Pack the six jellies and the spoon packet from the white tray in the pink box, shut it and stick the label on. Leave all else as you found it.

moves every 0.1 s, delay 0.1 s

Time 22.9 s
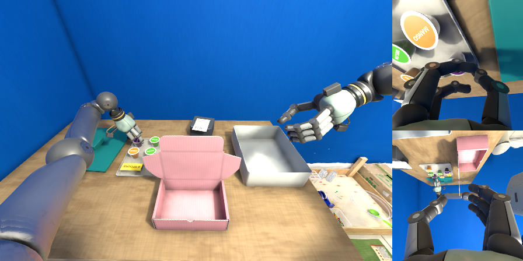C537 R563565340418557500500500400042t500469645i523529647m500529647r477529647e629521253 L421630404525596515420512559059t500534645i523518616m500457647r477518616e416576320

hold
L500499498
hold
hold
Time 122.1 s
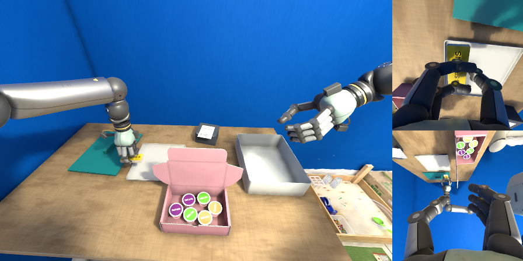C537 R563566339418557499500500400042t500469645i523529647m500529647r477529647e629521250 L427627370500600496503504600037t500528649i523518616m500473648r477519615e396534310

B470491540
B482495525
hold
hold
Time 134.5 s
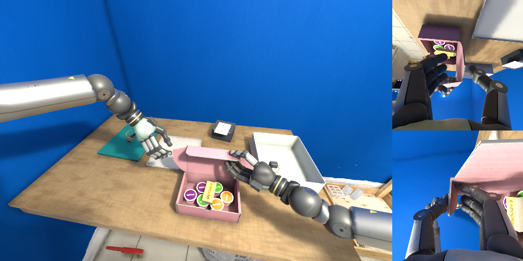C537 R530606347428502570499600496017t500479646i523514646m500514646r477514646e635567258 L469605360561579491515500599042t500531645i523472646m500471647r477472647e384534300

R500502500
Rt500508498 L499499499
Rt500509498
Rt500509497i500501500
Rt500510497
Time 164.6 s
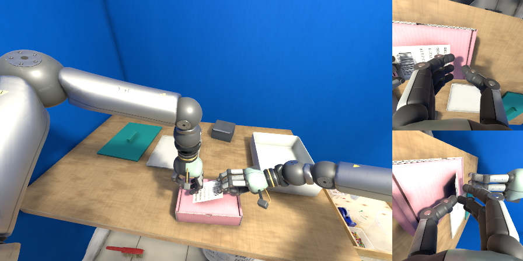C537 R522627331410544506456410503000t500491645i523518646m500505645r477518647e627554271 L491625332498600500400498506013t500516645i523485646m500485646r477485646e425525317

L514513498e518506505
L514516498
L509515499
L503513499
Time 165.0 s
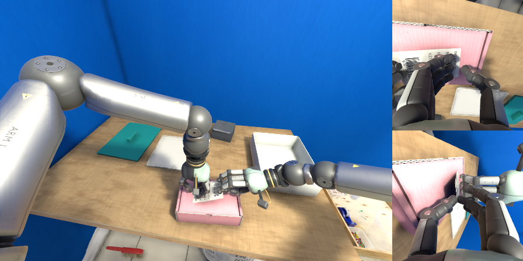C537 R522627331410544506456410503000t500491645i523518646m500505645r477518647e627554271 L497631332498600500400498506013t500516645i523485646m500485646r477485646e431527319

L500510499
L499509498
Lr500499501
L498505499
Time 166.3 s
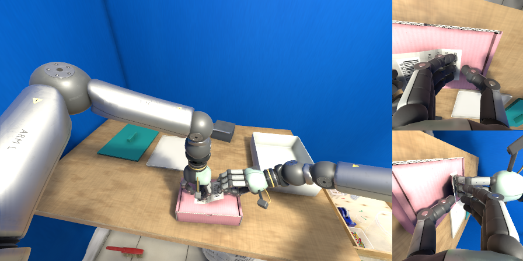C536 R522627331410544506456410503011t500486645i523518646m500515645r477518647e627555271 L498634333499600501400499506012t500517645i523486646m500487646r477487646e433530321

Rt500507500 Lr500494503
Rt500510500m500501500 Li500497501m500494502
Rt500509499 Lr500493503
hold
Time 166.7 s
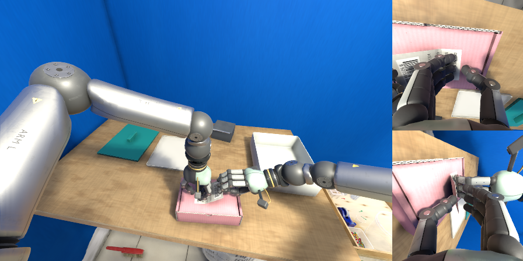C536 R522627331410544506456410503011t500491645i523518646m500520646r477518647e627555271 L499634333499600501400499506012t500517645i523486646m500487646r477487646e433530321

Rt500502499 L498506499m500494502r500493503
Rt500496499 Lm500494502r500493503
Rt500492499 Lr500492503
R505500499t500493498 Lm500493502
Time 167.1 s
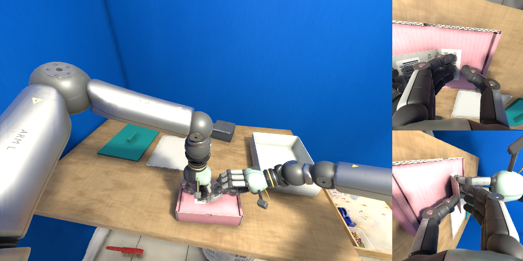C536 R522627331410544506456410503008t500494645i523518646m500520646r477518647e627555272 L499634333499600501400499506013t500517645i523485646m500486646r477486646e433530321

R509500499t500492498
R512499499t500495498 Li500497501
R515498499t500502498e508504490 Li500498501r500492504
R521496498t500511498e510504486 Lm500496502
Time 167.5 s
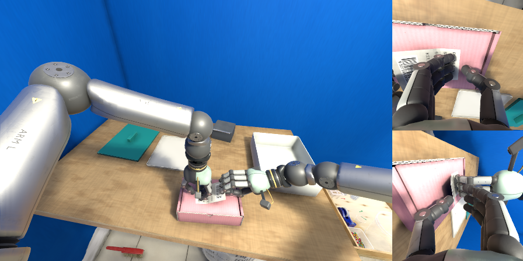C537 R525628331410544506456410503021t500481645i523518646m500520646r477518647e629555270 L499634333500600501400500506016t500517645i523483647m500483647r477483647e433530321

R526495497t500512499 Li500501500m500499502r500497503
R525494498t500511499 Li500502499m500502500r500501501
R519495499 Li500502499m500503500r500502501
R509497499 Lm500503499r500502501
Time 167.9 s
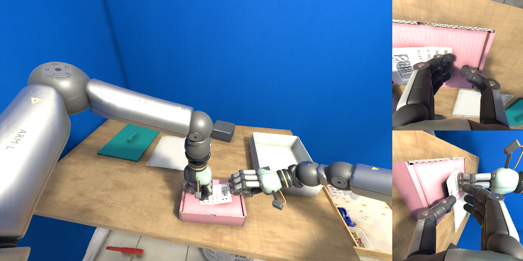C536 R534626331410544506457410503013t500489644i523518646m500520646r477518647e632555264 L499634333500600502400500506019t500517645i523483647m500480648r477480648e432530321

Rm500501501 Lm500503500r500502501
Rt500501500 Lm500503499r500502501
Lm500503499r500503500
Lr500504500
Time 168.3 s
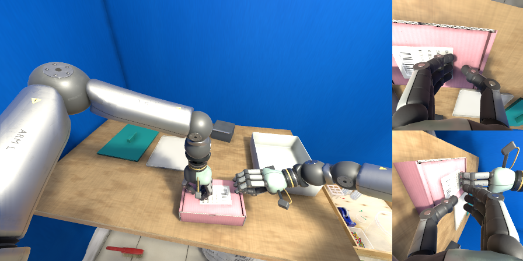C536 R536626330410544506456410503012t500492644i523518646m500521647r477518647e633555263 L499634333500600502400500507016t500517645i523484647m500483648r477481648e432530321

hold
R498500500 Lr500505500
R497499501 Lr500506500
Lr500507500
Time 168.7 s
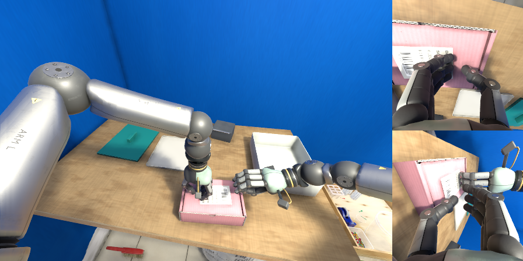C536 R536626330410544506456410503011t500492644i523518646m500522647r477518647e632555263 L499634333500600502400500507014t500517645i523484647m500485647r477481647e432530321

Lr500507499
R499500499 Lr500508499
Lr500508499
R502497499 L494503498
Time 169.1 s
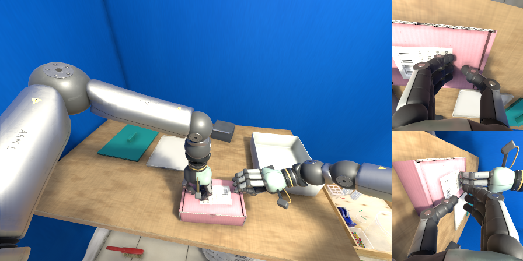C536 R536626331410544506456410503011t500492644i523518646m500522647r477518647e632555263 L499634333500600502400500507014t500517645i523484647m500485647r477485646e432530321

R506492499 L494498498i500501500
R513485499 L500493498r500499500
R520479497 L509489498r500497500
R524476496 L513493498r500496500
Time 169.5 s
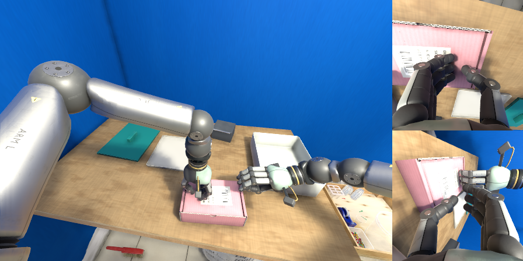C537 R541621330410544506456410503011t500492644i523518646m500522647r477518647e634554259 L499632332499600500400499506014t500517645i523485647m500485647r477489646e433530320

R524476496 L511502498
R520480498 L506509499
R513484499 L502511500
R506490499 L500507500
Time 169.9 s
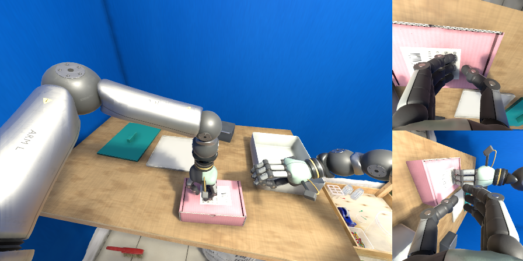C537 R550612330410544506456410503011t500492644i523518646m500522647r477518647e637550252 L503634332498600500400498506013t500517645i523485647m500486647r477486646e437531321

R502496499 L498505499r500498501
L500500499m500498501
L503492499i500499501m500497501r500497502
L511489498i500499500r500497502e513492497
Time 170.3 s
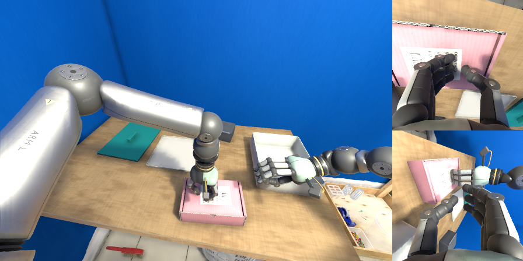C537 R552611329410544506456410503011t500492644i523518646m500522647r477518647e638550251 L504634332498600500400498506013t500517645i523486646m500486646r477486646e438531321

L522493497m500499500r500499500
L523503497
L513511497m500501500
L503511499
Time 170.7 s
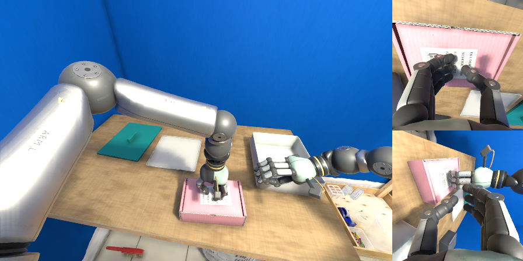C537 R552611329410544506456410503011t500492644i523518646m500522647r477518647e637550251 L512633331498600500400498506014t500517645i523485646m500484647r477485647e446530321

L498506500
L499500500r500499501
L503492500
L512489499m500499500r500499501
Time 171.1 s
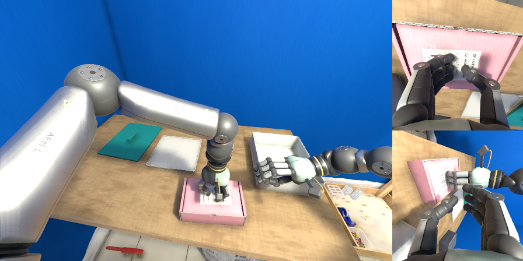C537 R552611330410544506456410503011t500492644i523518646m500522647r477518647e638550251 L514634331498600500400498506014t500517645i523485646m500485647r477485646e447531321

L523494497
L523503496
R499499498 L513511497
L503511499r500501500
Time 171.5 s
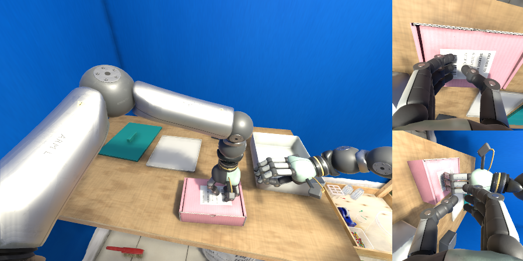C537 R552611329410544506456410503011t500492644i523518646m500522647r477518647e637550251 L522633331498600500400498506014t500517645i523485646m500485646r477484647e454531320

hold
hold
Lr500498501
Lm500500501
hold
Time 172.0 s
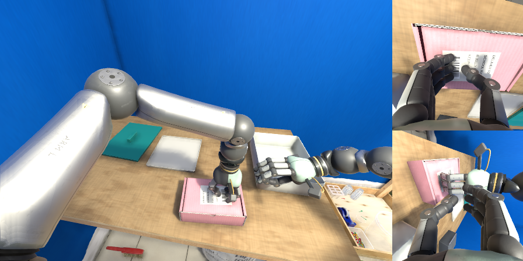C536 R552611330410544506456410503011t500492644i523518646m500522647r477518647e637550251 L523634331499600500400498506014t500517645i523485646m500485646r477486646e456533321

Lr500498502
Rt500489501i500498501m500495500r500498500 L497499500t500505500i500496500m500495501r500493502
Rt500486501i500502501m500499500r500502500 L497489500t500509500i500493500m500490501r500488502e500492497
Rt500484501i500506500m500503500r500506500e499497501 L492476501t500511500i500490500m500487500r500484501e493484496
Rt500486500i500509500m500508500r500509500 L481464500t500511500i500489500m500489499r500487499e481477495
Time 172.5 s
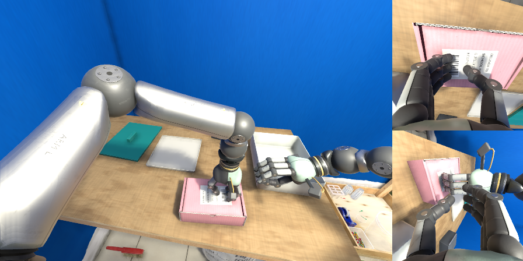C537 R552611329410544506456410503018t500483645i523519647m500519647r477519647e637549250 L522631331498600500400498506025t500522645i523480646m500479647r477478648e456531319

Rt500487500i500511500m500510500r500511500 L468463500t500511500i500488500m500490499r500490499e469474494
Rt500487500i500511500m500511500r500511500 L456470501t500512500i500488500m500490500r500491499e462472491
Rt500487500i500512500m500512500r500512500 L451476503t500512500i500488500m500489500r500491500e458476489
Rt500487499i500512499m500512499r500512499 L449477504t500512500i500488500m500488500r500490500e455482489
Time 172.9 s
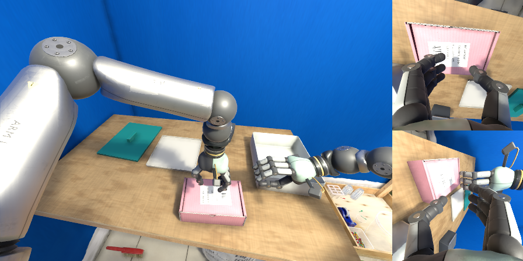C537 R551611329410544506456410503045t500468645i523531647m500531647r477531647e637549251 L507617332498600500400498506050t500534645i523466646m500466646r477465647e443520317

Rt500487499i500512499m500512499r500512499 L451477503t500513500i500488500m500488500r500489500e456487488
Rt500487500i500512500m500512500r500512500 L452478502t500513500i500488500m500488500r500489500e458489487
Rt500487500i500512500m500512500r500512500 L459482501t500513500i500489500m500489500r500488500
Rt500488500i500511500m500512500r500512500 L470486501t500512500i500489500m500489500r500488500
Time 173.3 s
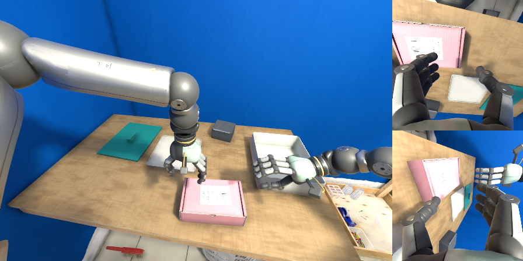C537 R552611329410544506456410503074t500454645i523546647m500546647r477546647e638549251 L487608333499600500400499506079t500549645i523452647m500452647r477452647e423513311

Rt500487500i500511500m500511500r500511500 L482492501t500513500i500489500m500489500r500488500
Rt500488500i500510500m500510500r500510500 L493497500t500512500i500488500m500488500r500489500
Lt500511500i500489500m500489500r500489500
Lt500511500i500491500m500489500r500489500
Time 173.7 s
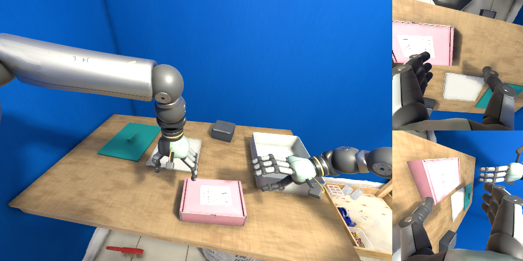C537 R552611329410544506456410503101t500440645i523559647m500559647r477559647e638549251 L481605334498600500400498506107t500563646i523438647m500438647r477438647e415512308

Rt500499500 Lt500512499i500491500m500494501r500493500
Li500493500m500494500r500494500
Lt500504500
Lt500502500
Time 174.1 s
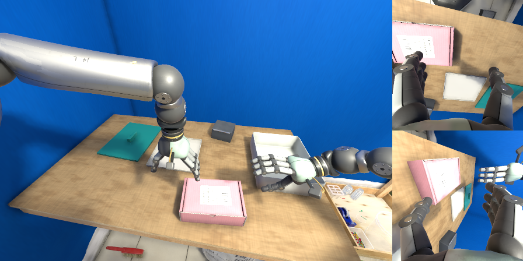C537 R552611329410544506456410503105t500438645i523561647m500561647r477561647e638549251 L481605334498600500400498506126t500575645i523426647m500428647r477427647e415512308

R500499499
hold
hold
hold
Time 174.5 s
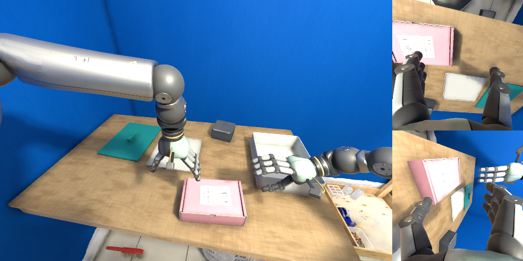C537 R552611329410544506456410503105t500438645i523561647m500561647r477561647e638549251 L481605334498600500400498506126t500576645i523426647m500426647r477426647e415512308

hold
hold
hold
hold
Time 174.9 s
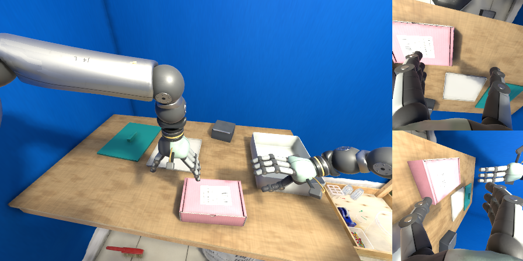C537 R552611329410544506456410503105t500438645i523561647m500561647r477561647e638549251 L481605334498600500400498506126t500576645i523426647m500426647r477426647e415512308

hold
hold
hold
hold
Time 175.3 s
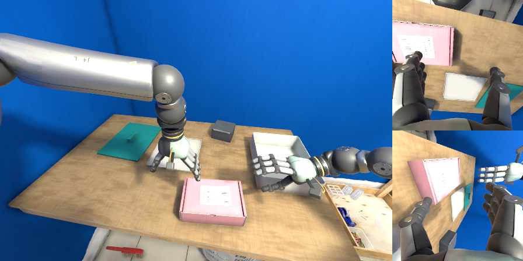C537 R552611329410544506456410503105t500438645i523561647m500561647r477561647e638549251 L481605334498600500400498506126t500576645i523426647m500426647r477426647e415512308

done
